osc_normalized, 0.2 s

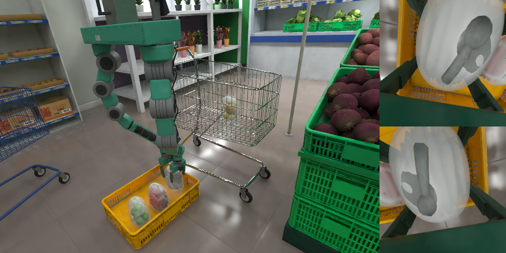R 172 -45 226, -1 13 -99, 100 -1 -1, 102. L 171 44 225, -1 -14 -99, -100 -1 1, 102. Base. Camera -563 -981 1220, 62 65 -45, 70 -72 -7

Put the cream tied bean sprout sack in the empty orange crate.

[-0.008, 0.006, -0.193, -0.003, 0.006, -0.003, -0.81, -0.008, 0.003, -0.192, 0.000, 0.000, 0.000, -0.81, 0.000, 0.000, 0.000]
